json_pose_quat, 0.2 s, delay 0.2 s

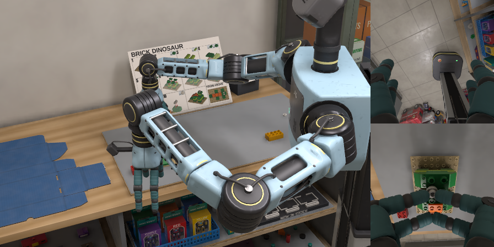R 565 -403 131, 0 0 -100, -94 -35 0, 6, tips 19 -11 107, 19 11 108, -19 6 108, -19 -7 108. L 489 229 297, 0 0 -100, 0 -100 0, 112, tips 19 66 131, 19 -66 131, -19 -66 131, -19 66 131. Base. Camera 322 1175 1012, 7 -87 -49, -100 -6 -4
{"right": {"position": [0.565, -0.403, 0.131], "rotation": [0.001, 0.823, -0.569, -0.001], "gripper": 0.006, "thumb": [0.019, -0.011, 0.107], "index": [0.019, 0.011, 0.108], "middle": [-0.019, 0.006, 0.108], "ring": [-0.019, -0.007, 0.108]}, "left": {"position": [0.489, 0.229, 0.297], "rotation": [0.000, 1.000, 0.000, -0.001], "gripper": 0.112, "thumb": [0.019, 0.066, 0.131], "index": [0.019, -0.066, 0.131], "middle": [-0.019, -0.066, 0.131], "ring": [-0.019, 0.066, 0.131]}, "base": [0.000, 0.000, 0.000]}

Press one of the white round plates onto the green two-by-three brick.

{"right": {"position": [0.565, -0.402, 0.125], "rotation": [0.001, 0.823, -0.568, -0.003], "gripper": 0.005, "thumb": [0.019, -0.011, 0.109], "middle": [-0.019, 0.005, 0.108], "ring": [-0.019, -0.008, 0.108]}}
